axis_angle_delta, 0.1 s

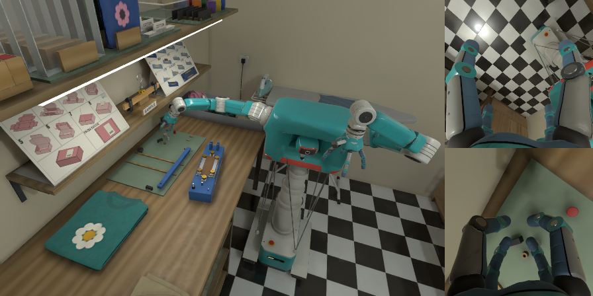R 62 -857 906, -1 -54 -84, 18 82 -54, 35, tips 0 -24 123, 24 0 123, 0 24 123, -24 0 123. L 398 132 1164, 1 0 -100, 0 -100 0, 126, tips 0 73 123, 73 0 123, 0 -73 123, -73 0 123. Base. Camera 1296 -76 1773, -78 -24 -58, -33 94 4

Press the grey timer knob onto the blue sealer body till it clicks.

right position: -1.1 -0.6 0.0; rotation: -0.98 0.21 0.03 1.4; gripper: 3.5; thumb: 0.0 0.0 0.0; index: 0.0 0.0 0.0; middle: 0.0 0.0 0.0; ring: 0.0 0.0 0.0
left position: 0.0 0.0 0.0; rotation: -0.06 0.99 0.15 0.1
base: 0.0 0.0 0.0
